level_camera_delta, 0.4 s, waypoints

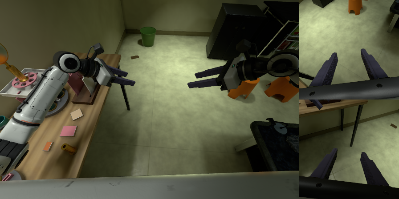R 194 378 374, -59 68 44, 60 0 80, 62. L -102 418 424, 60 69 42, 57 0 -82, 62. Base. Camera 562, 0 81 58, 100 0 0

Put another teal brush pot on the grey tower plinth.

R499501501 L499501501 B500500568
